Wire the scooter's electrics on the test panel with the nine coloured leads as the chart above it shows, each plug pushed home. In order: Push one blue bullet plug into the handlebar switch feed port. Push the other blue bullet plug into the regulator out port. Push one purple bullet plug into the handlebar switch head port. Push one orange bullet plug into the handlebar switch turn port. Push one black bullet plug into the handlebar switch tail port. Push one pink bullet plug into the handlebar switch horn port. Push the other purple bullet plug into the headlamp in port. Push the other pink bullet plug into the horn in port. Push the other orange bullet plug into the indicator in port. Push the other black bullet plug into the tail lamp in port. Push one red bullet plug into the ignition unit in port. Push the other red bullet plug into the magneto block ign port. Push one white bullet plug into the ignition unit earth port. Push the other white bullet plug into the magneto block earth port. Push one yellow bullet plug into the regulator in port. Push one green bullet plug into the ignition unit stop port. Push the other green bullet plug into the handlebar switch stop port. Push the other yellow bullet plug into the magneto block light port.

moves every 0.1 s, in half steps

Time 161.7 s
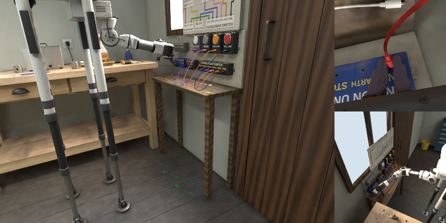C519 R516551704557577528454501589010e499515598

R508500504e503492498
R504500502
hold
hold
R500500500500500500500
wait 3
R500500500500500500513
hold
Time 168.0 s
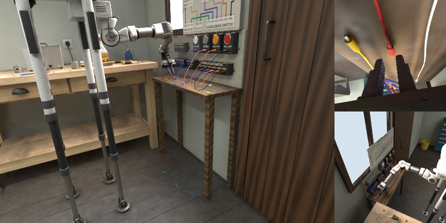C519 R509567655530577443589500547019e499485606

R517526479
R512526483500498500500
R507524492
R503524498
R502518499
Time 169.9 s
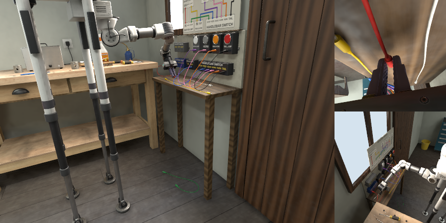C519 R512567652530577444588500547010e500484602

R501406502e491422494
R500400507500496500500e488424497
R498410527500486500500e485444507
R496428548500474500500e482460519
R497446562500466500500e479472531
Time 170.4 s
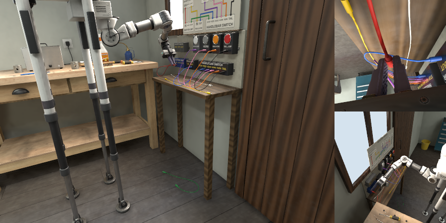C519 R512544657535577447583500555010e497468603

R498456567499462498500e479478531
R497464565500460500500e479480529
R494466562500460500500
R498470557500460500500
R497472552502460499500e496496505
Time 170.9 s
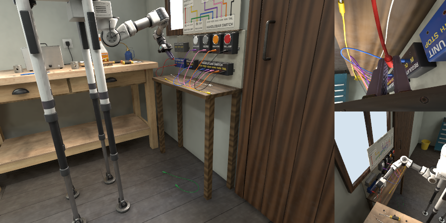C519 R511535673551577461560501580010e492463610

R498474547502458499500e499492498
R497478542500458500500e498486494
R498480537500460500500e497482492
R498482534500460500500e502486486
R499484531500460500500e508496481
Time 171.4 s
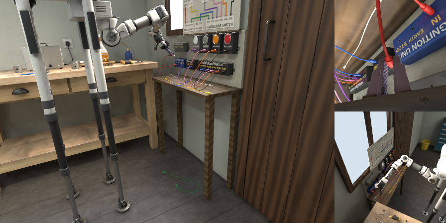C519 R510529683561577482528501596010e492460608

R499484531500460500500e516512478
R499484531503460500500e519520475
R497484532503460500500e515512476
R498482534502460499500e511506479
R497482535500460500500e515520481
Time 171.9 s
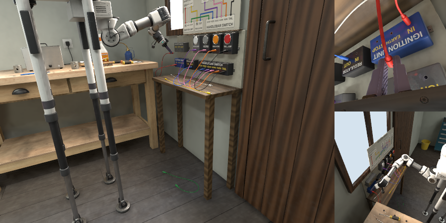C519 R510525692564577505492500600010e495463603

R497482535500460500500e515520481
R497482535502460499500e511510482
R495482534502464499500e505498484
R495484529502468499500
R497488522500476500500
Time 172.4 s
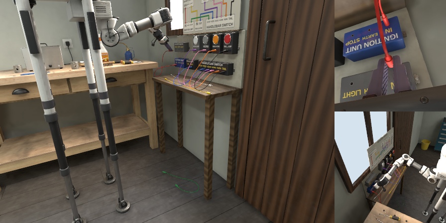C519 R509521700559577525460500592010e498465598

R498494514500484500500
R500498507500492500500
hold
hold
hold
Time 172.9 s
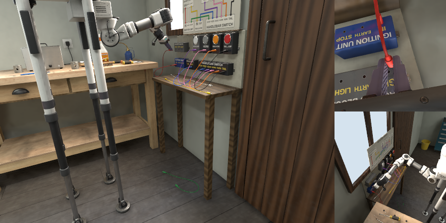C519 R509520702557577530453500588010e498465598

hold
R512498496
R524494495
R528494497
R524496502
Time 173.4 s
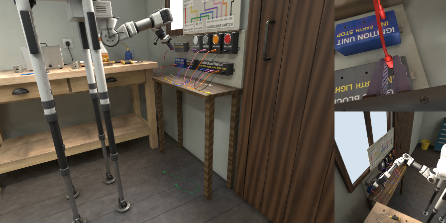C519 R513519702557577530454500589010e499466596

R519500505500498500500
R515500506
R513500507e498496504
R514498509
R517500509
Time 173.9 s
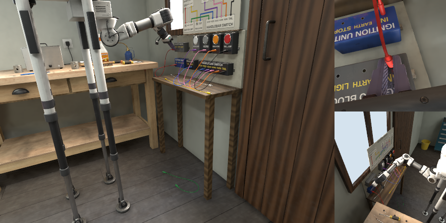C519 R516519703556578529453501588010e499466597

R520500510
hold
hold
R505498504
R501498502
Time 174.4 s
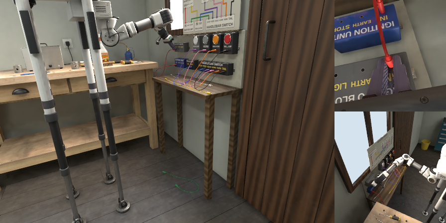C519 R517519703556578529453501588010e499466597

hold
R501498502502500499500
hold
hold
R501498502502500499513
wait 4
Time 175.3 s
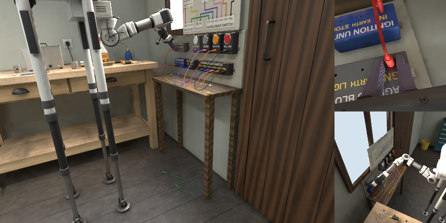C519 R517519704556577530453500588024e499466597

hold
hold
hold
R492484493
R483470488500498500508
R470476470500488500500e504476462
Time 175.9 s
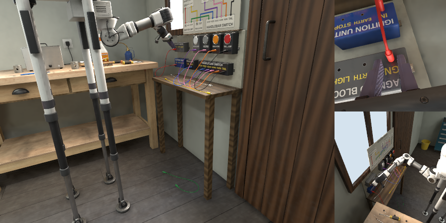C519 R514515702556577531452500588023e499465596

R462496453500478497476
R460524438504470495500
R463544435505466494500
R474562447505466494500e520528417
R485572464505470494500e516536435
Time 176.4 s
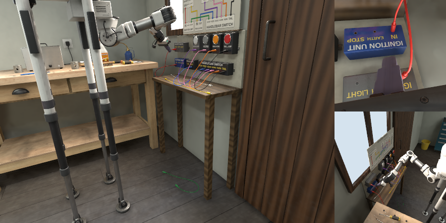C519 R506524688549573548430500572000e503466576

R492584483505468496500e515552453
R497596500503464498500e515562463
R502602509503462498500e512566476
R503604510503464498500e510566477
R504606512503464498500e508566481
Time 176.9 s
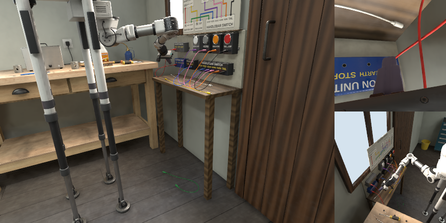C519 R506549688534570563412500547000e506481567

R506606511504464499500e504562489
R507598510504466499500
R507584512503472498500
R503552528502482499500
R500524543500492500532
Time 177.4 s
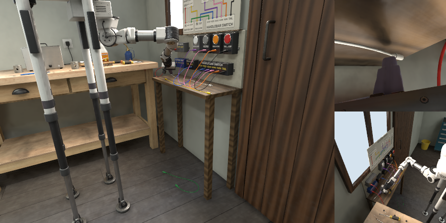C519 R507569693518568571403500525000e507494568

R501506547
R500504540
R500502523
hold
R500498500
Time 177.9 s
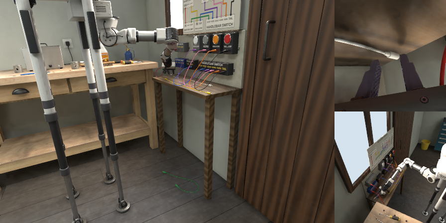C519 R507570700518569570403501525032e507495576

hold
hold
hold
R500502513497496502500e499476526
R499506526492494503500
R499510526493494500500
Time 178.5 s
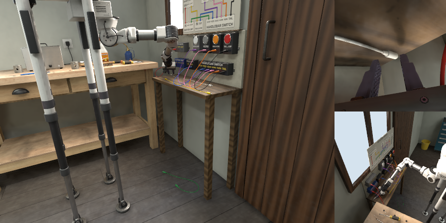C519 R507570702516570569403500523032e506491580

R499514516494496499500
R500518507
R502518503
R500514500
hold
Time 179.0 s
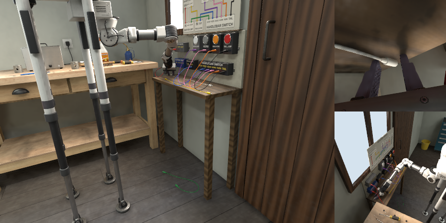C519 R507574704515572568402501521032e506491584

hold
R500502500498500501468
hold
hold
hold
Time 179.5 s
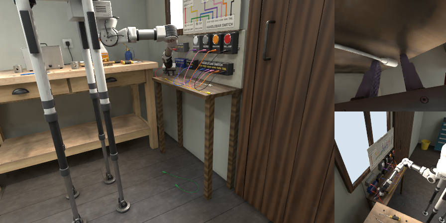C519 R507574704515572567402501521032e506491584

hold
hold
hold
hold
hold
hold
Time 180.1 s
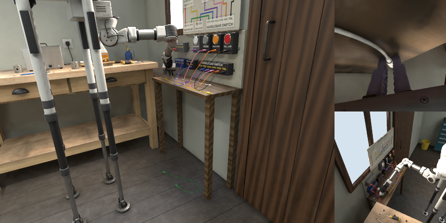C519 R507574704515572568402500521010e506491584

R499486488
R499470473
R502462446e506466445
R500462427e504460429
R499442436e497432440
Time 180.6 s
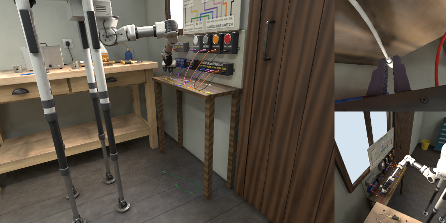C519 R507566692515572567402501521010e507485574

R497414460497500502500e486398468
R494390482492500503500e479388486
R491382492490498503500e479414483
R492382496488496501500e486452475
R494382495487494503500e496488468
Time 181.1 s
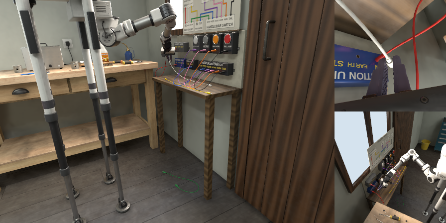C519 R505539688513577562402501520010e503464567

R492382493487490503500e499500476
R492384489485484504500
R494388479484478502500e496492488
R497392472483476501500e500502490
R499398466483476501500e498494497
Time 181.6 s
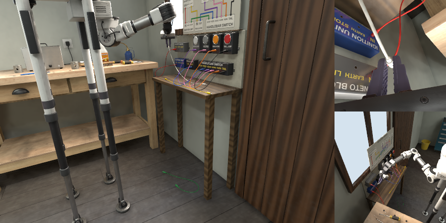C519 R503510683502585552400501503010e502463562

R497400470480476500500
R487404493480480500500e496482544
R473410523480484500500e499492578
R459432559483492501500e494494605
R450452583487500500500e487494621
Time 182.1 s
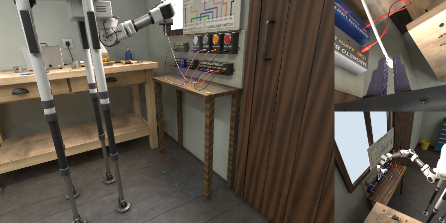C519 R497489688495593538401499490010e501459575

R447466596490504497500e477498625
R447472598493506498500e468494623
R448476600494508499500e459500622
R448476600494508499500e448498620
R446476601494508499500e434490618
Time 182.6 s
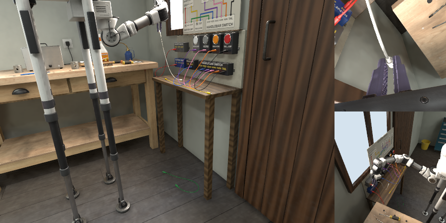C519 R484481713498595531400499495010e492459607

R445476600494506499500e418480613
R448476600494506499500e400482614
R450476596494508499500e385486613
R463482576496510498500
R474490552498510497500
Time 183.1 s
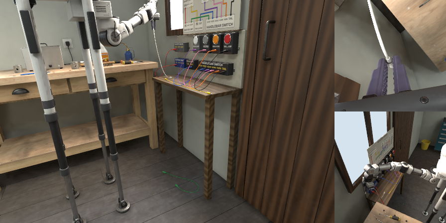C519 R472476734499596527400499501010e467455635

R486494538500510497500
R486494538500510500500
R495498526502514499500
R506504501503516498500
R524510479506518498500
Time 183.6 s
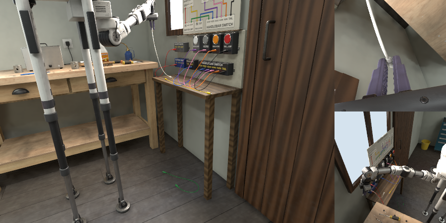C519 R470475740505596527401501514010e454455643

R525514471506518501500
R528518464506522501500e581498441
R539526445507526500500e595502420
R556534425510532497500e610518404
R563544414515534496500
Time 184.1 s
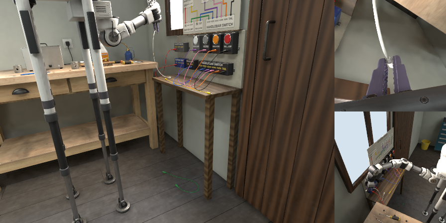C519 R481482726514593533407501536010e479457625

R563550414516534495500
R563556414515536493500
R563556414514536492500e555512398
R564558416513536490500e543508402
R563556417513534490500e535510408
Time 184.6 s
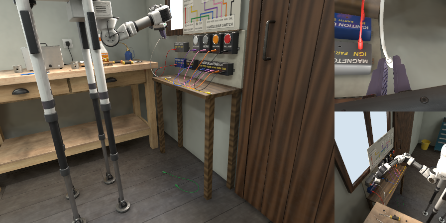C519 R497497705532587538423500563010e497461597

R561558421512534489500e530516417
R558562431512532489500e522516430
R548572448509528488500e516522452
R537582467509522488500e512526473
R528598484507518490500e513540490
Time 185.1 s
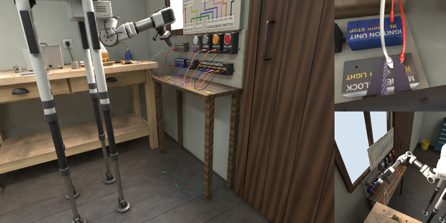C519 R509515691550579537440500580010e502467582

R521608494507516490500e512550506
R516616501506514491500e509554518
R511616502506514491500e507558522
R510610503504512492500e505560524
R507596502504512495500e503556523
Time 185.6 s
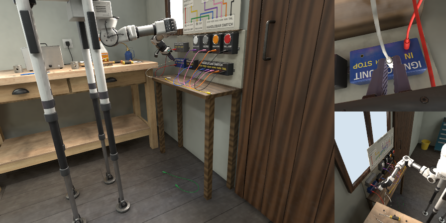C519 R513543691560573534450500587010e505481586

R503574500502508496500e501540517
R502550499502506499500e498524514
R500524500e499514508
hold
hold
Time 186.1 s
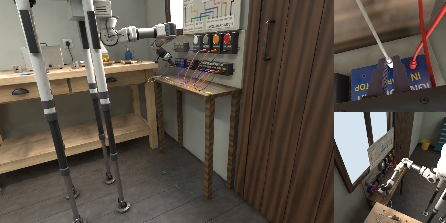C519 R513552691561572532454500589010e505487589

hold
hold
hold
hold
hold
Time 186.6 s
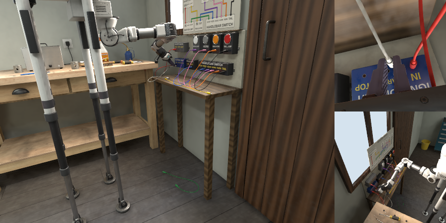C519 R513552691561572532454500589010e505487589

hold
hold
hold
hold
hold
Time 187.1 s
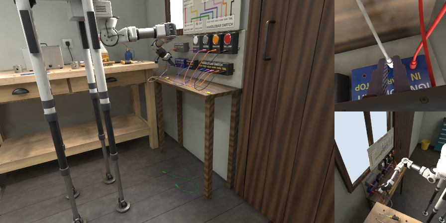C519 R513552691561572532454500589010e505487589

hold
R512496493
R523494490
R527494492500502500500
R521496501
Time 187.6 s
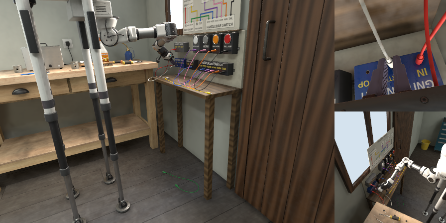C519 R517551690562572532454500589010e505487587

R516498505
R515500506
R515500506
R516500508
R520500510e498492507
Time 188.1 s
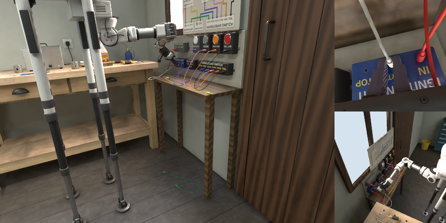C519 R520551691561573531454500589010e505487587

R520500510e498492507
R520500510e500500500
hold
R508498504
R506498501
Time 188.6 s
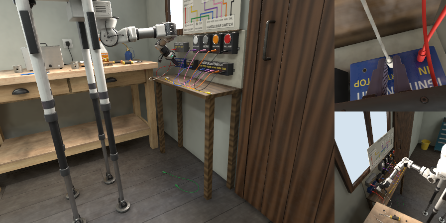C519 R521551691561573531454500589010e505486588

R503498500
hold
hold
R500500500500500500500
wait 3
R500500500500500500513
hold
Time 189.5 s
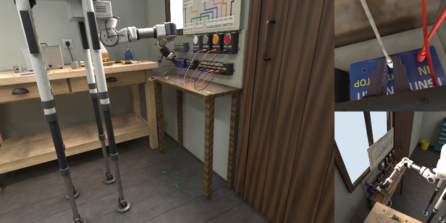C519 R521551691561573532454500589010e505487587

hold
hold
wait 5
R498500501500500497500
hold
hold
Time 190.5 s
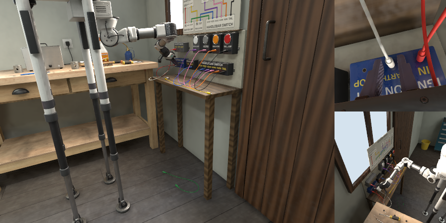C519 R520551692562572532454500589023e505487588

hold
R496482495
R490464490500502503508
R486448478498512504500e500470490
R481444465494520509500e498462491
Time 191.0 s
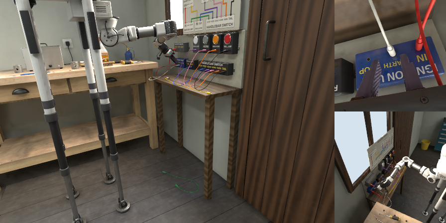C519 R518544688562573528458500591031e505484586

R476436455494526515500e497458490
R470434450493530518500e497464490
R467438450495532519500e495466494
R465448451495534519500
R465462451496534518500
